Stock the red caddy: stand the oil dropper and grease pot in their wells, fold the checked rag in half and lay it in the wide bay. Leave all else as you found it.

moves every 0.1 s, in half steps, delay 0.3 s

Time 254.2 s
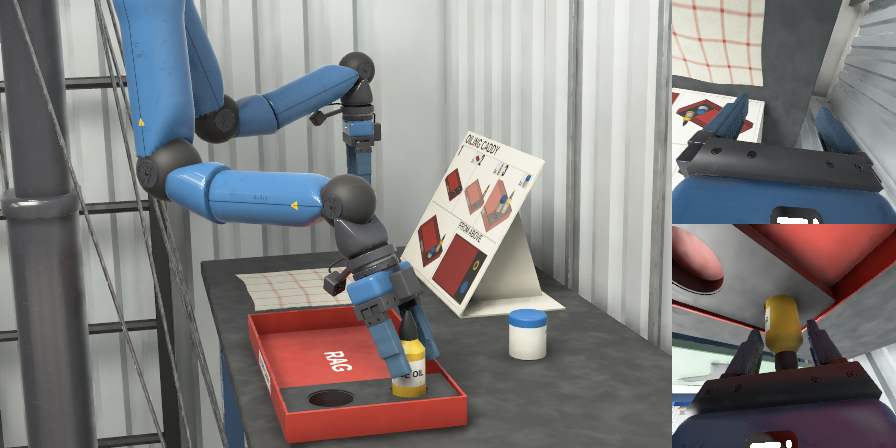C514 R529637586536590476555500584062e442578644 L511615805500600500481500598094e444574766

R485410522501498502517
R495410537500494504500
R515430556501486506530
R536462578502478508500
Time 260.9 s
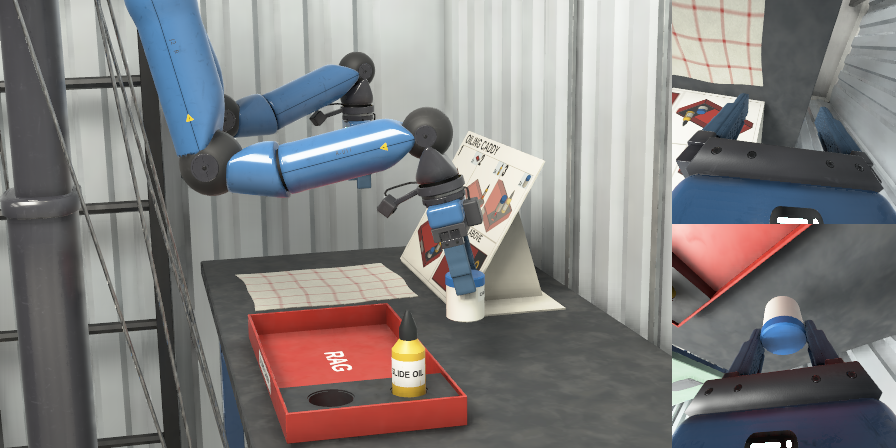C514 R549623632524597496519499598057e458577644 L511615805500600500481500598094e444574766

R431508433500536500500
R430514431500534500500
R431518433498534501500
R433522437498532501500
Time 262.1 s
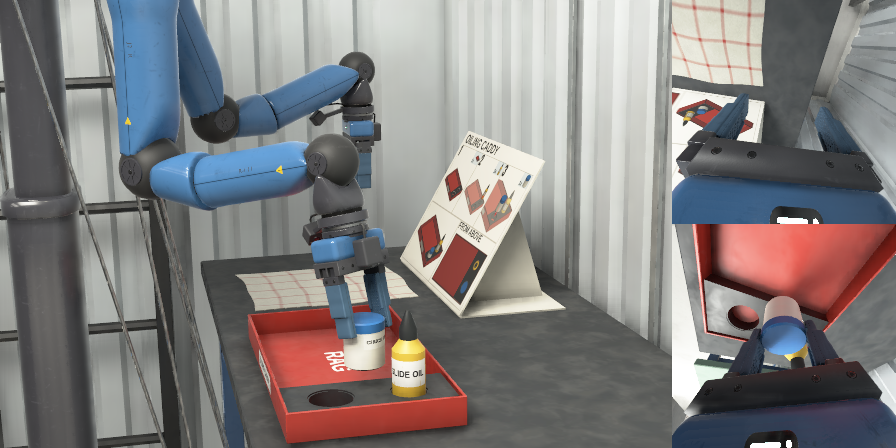C514 R513629598517597483571500570057e434578649 L511615805500600500481500598094e444574766

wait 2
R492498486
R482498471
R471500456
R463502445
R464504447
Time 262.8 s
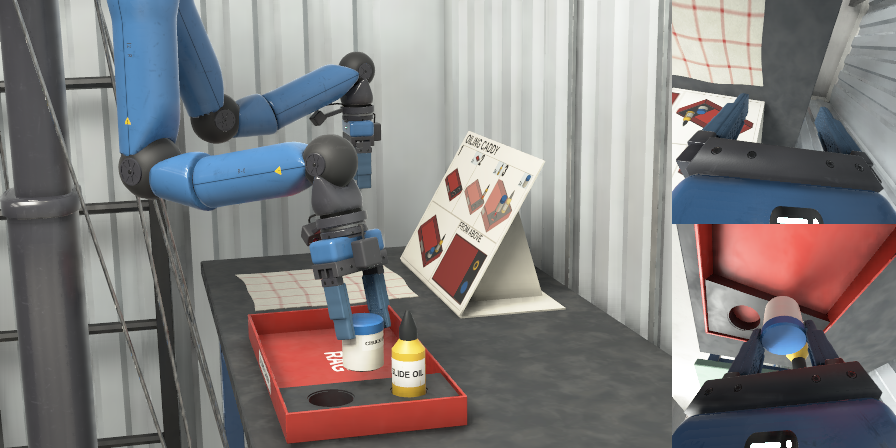C514 R512629597517597483571500570057e434578649 L511615805500600500481500598094e444574766

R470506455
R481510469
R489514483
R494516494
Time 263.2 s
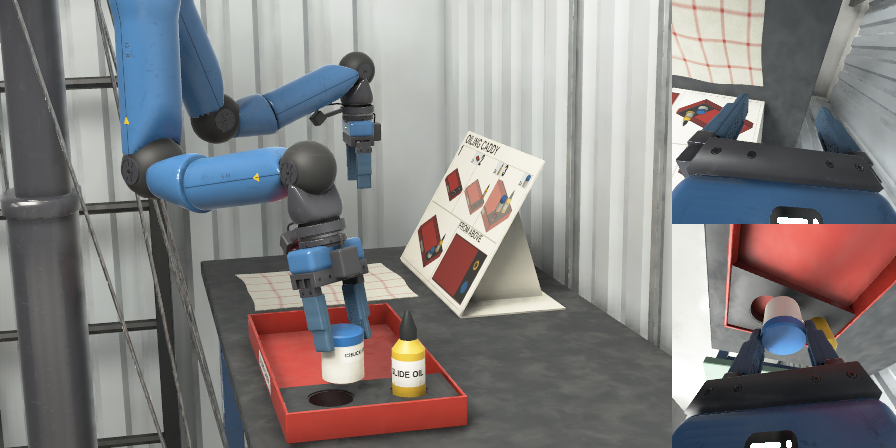C514 R505630586518597483571499570057e435578650 L511615804500600500481500598094e444574766

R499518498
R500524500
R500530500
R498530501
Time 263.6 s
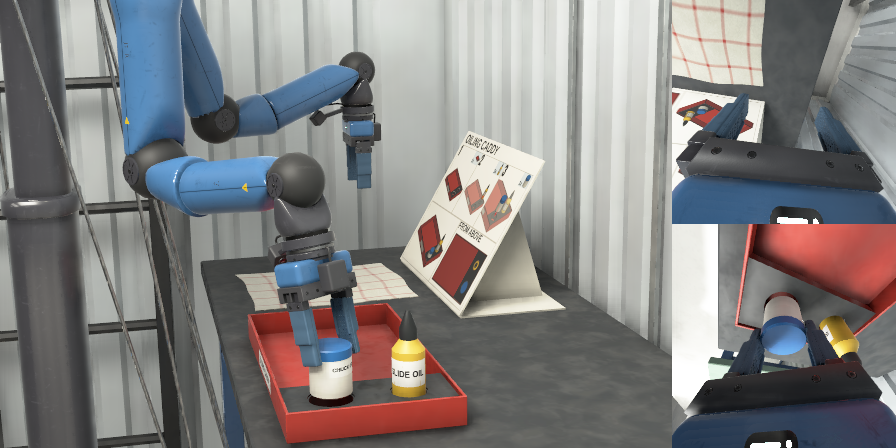C514 R502633582517597483571500570057e436578649 L511615804500600500481500598094e444574766

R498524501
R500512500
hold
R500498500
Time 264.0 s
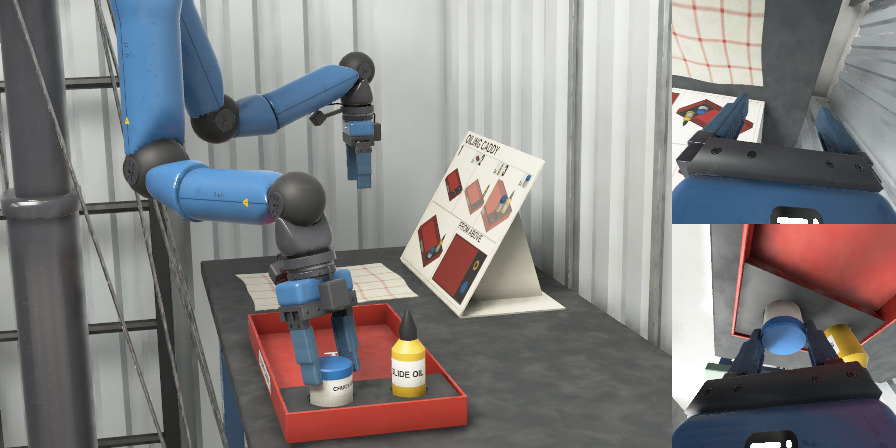C514 R502639582517597483571500570057e436578649 L511615804500600500481500598094e444574766

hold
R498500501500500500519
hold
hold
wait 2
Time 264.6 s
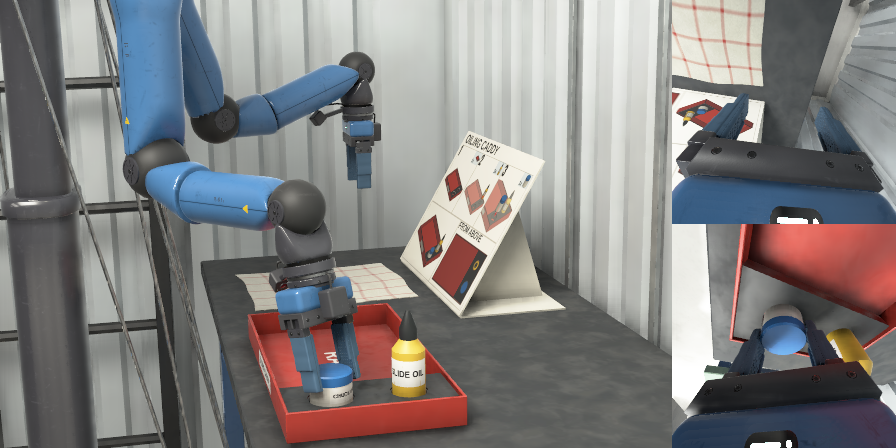C514 R502641582517597483571500570057e436578649 L511615804500600500481500598094e444574766

hold
R500496500500500500503
R500482500 L496500497500504500500
R497466504500502500507 L494502494500510500500
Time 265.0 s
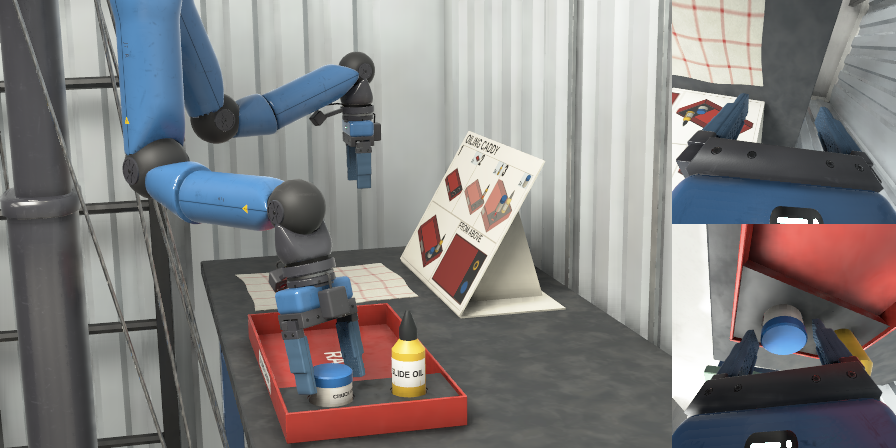C514 R502641582517597483571500570076e436578649 L511615805500600500481500598094e444574766

R501444518 L491506489502516499500
R506432536500502500504 L488508486502522499500
R519446563503506501500 L485508485502526499500
R531466586505508502500 L482508485502528499500
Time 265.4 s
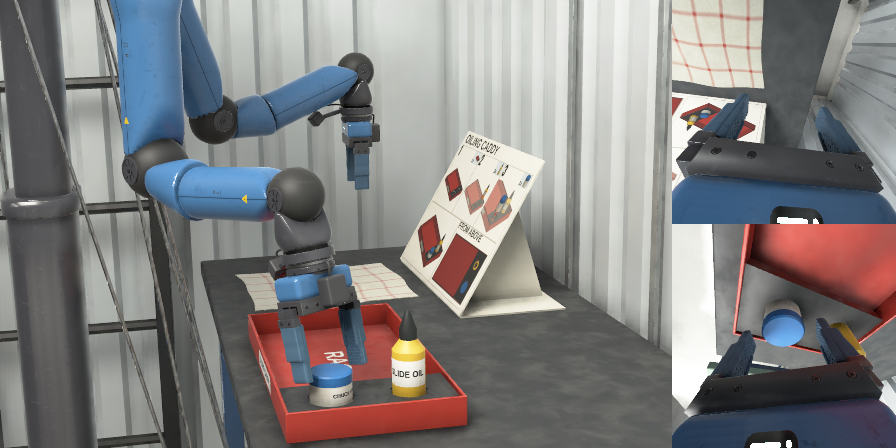C514 R502636583517597482572500570086e436578650 L511615804500600500486500599094e443574766

R536478599507508501500 L484510484502528499500
R533482601507510501504 L485512481502528499500
R525486603505510502500 L485510481502530499500
R520488606507510501500 L483510482502530499500
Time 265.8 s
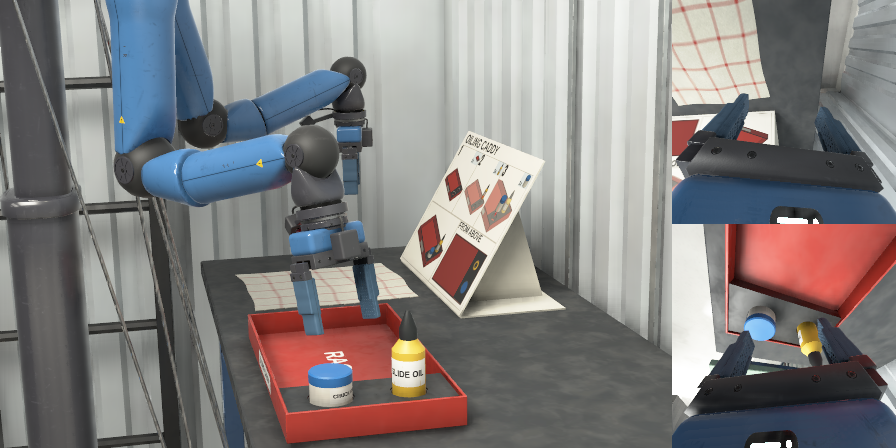C514 R507625598516597484575499566090e432578651 L507617800501600501506498600094e438576763

R512494608507510501500 L483508482502530499500
R505498609506510499500 L483510482502530499500
R501500609507512501500 L483510482502528499500
R499500610509512500500 L483510482502528499500
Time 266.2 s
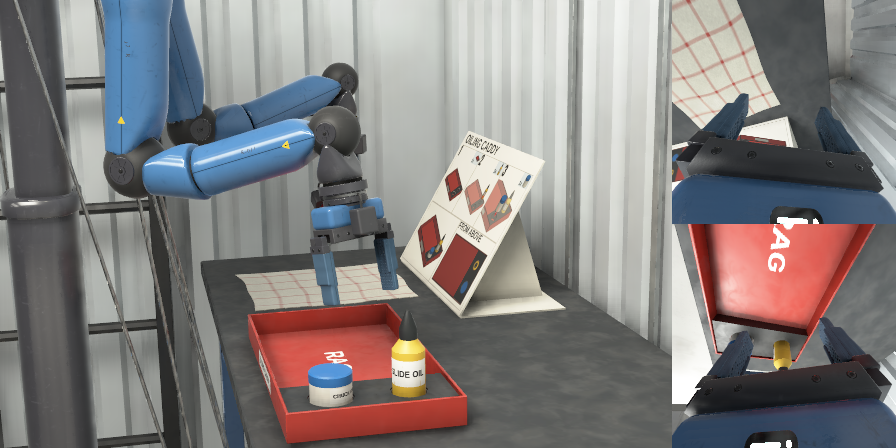C514 R512622621514598486580497560094e428578650 L504619796502600503529497596094e433577760

R499502610509510500500 L483510482502530499500
R499502610507510501500 L483510482502530499500
R497502611507510501500 L483510482502530499500
R497502609508510502500 L485510481502530499500
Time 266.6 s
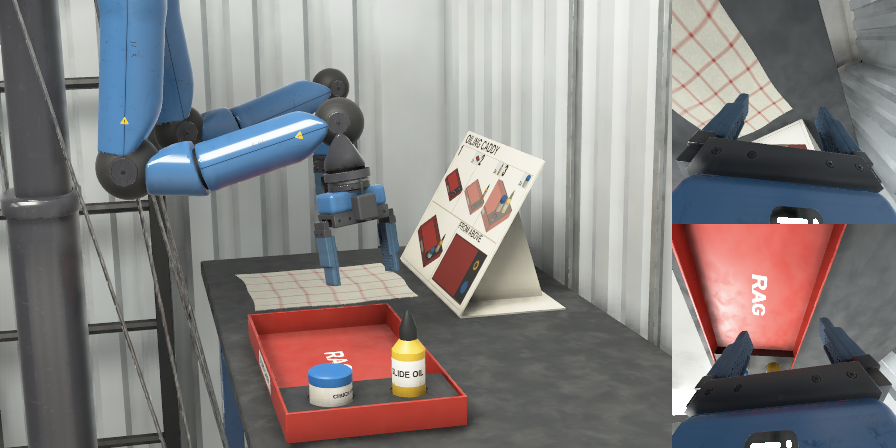C514 R513621645513599489585495553094e426578646 L500622792504600503550495587094e428578757

R497502611508512502500 L483510482502530499500
R497504609507512501500 L483510482501528497500
R493506611509510500500 L485510481501528497500
R488506610510510501500 L482510480502530499500
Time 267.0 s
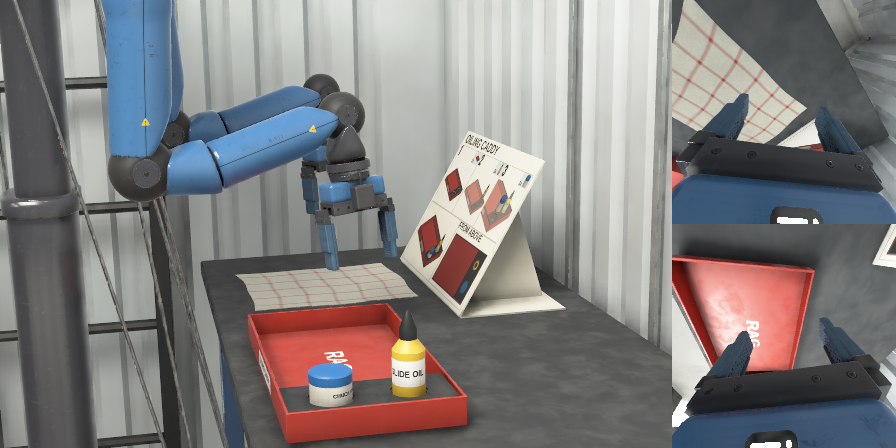C514 R512622668512599492589493545094e432578644 L496624788505600504568494573094e422578754

R484510607508512502500 L483510482502530499500
R479514607507512501500 L483510482502530499500
R475516608507510501500 L485510481502528499500
R469518604508510502500 L485510481502528499500
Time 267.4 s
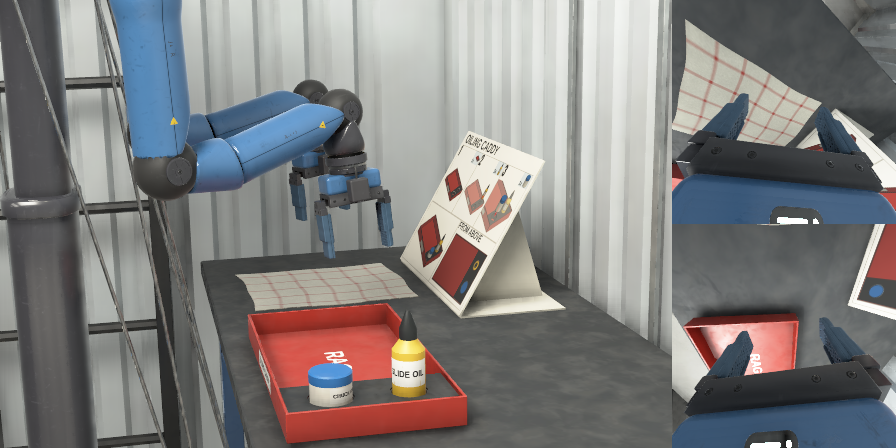C514 R511623692511599496593492537094e440579647 L492626784507600504583492555094e416579751

R466520596508510502500 L486508483500526500500
R466520587507508501500 L487508484500522500500
R473516563504506500500 L490506490502516499500
R483510539503504501500 L493504495502510499500
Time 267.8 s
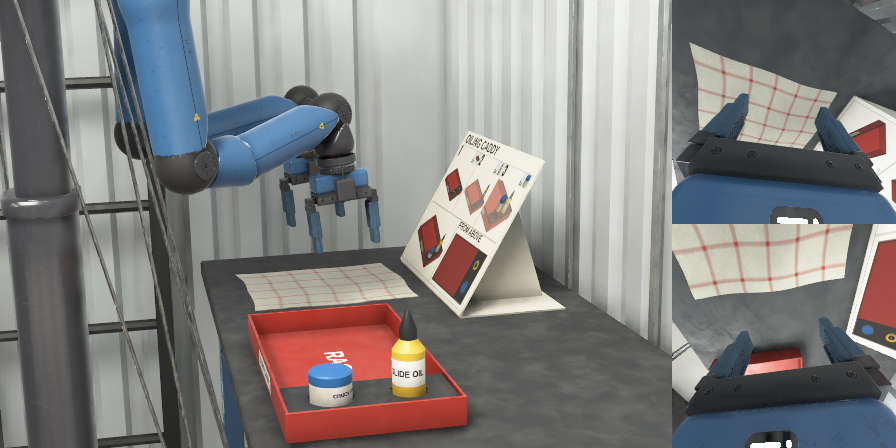C514 R505627715510600500595491529094e446578654 L489629780509600503593491535094e410578749

R491506521503502501500 L498500496500506500500
R496502509
L499500498
hold
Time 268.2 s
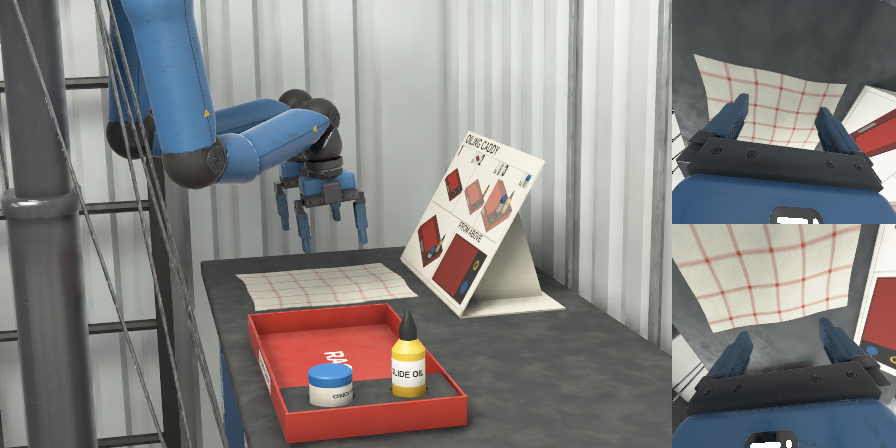C514 R500630727510600501596490524094e449577660 L487630778509600503596490525094e407578748

L500500500
hold
R500502500500500500488 L500502500500500500488
R498516501499500503500 L500516500499500503500
R498534501498500505460 L498534501498500505460
